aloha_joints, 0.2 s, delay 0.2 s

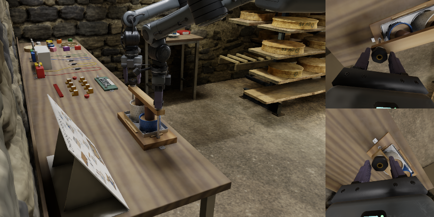R joints 65 16 -80 34 -71 -15 20, 603 -238 200, 0 0 -100, -99 12 0, 53. L joints 69 8 -101 68 -69 -14 -36, 482 33 199, 0 0 -100, -9 -100 0, 53. Torso joints 733. Base. Camera 521 1101 653, -5 -91 -41, -100 5 1
[1.210, 0.146, -1.769, 1.183, -1.203, -0.241, -0.635, 0.57, 1.140, 0.284, -1.403, 0.593, -1.245, -0.256, 0.357, 0.56, 0.733, 0.000, 0.000, 0.000]

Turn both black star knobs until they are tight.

[1.113, 0.157, -1.587, 1.146, -1.295, -0.375, 0.119, 0.57, 1.219, 0.288, -1.681, 0.658, -1.180, -0.044, -0.306, 0.56, 0.732, 0.000, 0.000, 0.000]
